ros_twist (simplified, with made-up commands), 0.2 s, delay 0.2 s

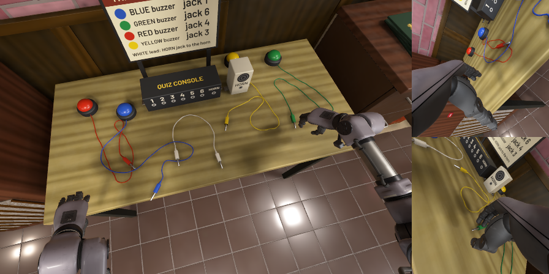R 462 -516 91, 7 -12 -99, 85 53 0, 36, tips 15 21 124, 23 72 125, 5 73 125, -11 40 66, -27 37 59. L 330 377 132, 4 40 -92, -100 6 -2, 96, tips 15 12 123, 26 -105 124, 5 -106 125, -16 -106 122, -40 -102 103. Base. Camera 217 -14 819, 39 -9 -92, -24 -97 0

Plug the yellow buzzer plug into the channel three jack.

right_twist: {linear: {x: -0.059, y: 0.041, z: 0.019}, angular: {x: 0.32, y: 0.24, z: 0.19}}
right_gripper: {position: 0.037}
right_thumb: {thumb_x: 0.000, thumb_y: 0.000, thumb_z: 0.000}
right_index: {index_x: 0.000, index_y: 0.000, index_z: 0.000}
right_middle: {middle_x: 0.000, middle_y: 0.000, middle_z: 0.000}
right_ring: {ring_x: 0.000, ring_y: 0.000, ring_z: 0.000}
right_little: {little_x: 0.000, little_y: 0.000, little_z: 0.000}
left_twist: {linear: {x: 0.000, y: 0.000, z: 0.000}, angular: {x: 0.00, y: 0.00, z: 0.00}}
left_gripper: {position: 0.096}
left_thumb: {thumb_x: 0.000, thumb_y: 0.000, thumb_z: 0.000}
left_index: {index_x: 0.000, index_y: 0.000, index_z: 0.000}
left_middle: {middle_x: 0.000, middle_y: 0.000, middle_z: 0.000}
left_ring: {ring_x: 0.000, ring_y: 0.000, ring_z: 0.000}
left_little: {little_x: 0.000, little_y: 0.000, little_z: 0.000}
cmd_vel: {linear: {x: 0.000, y: 0.000}, angular: {z: 0.00}}
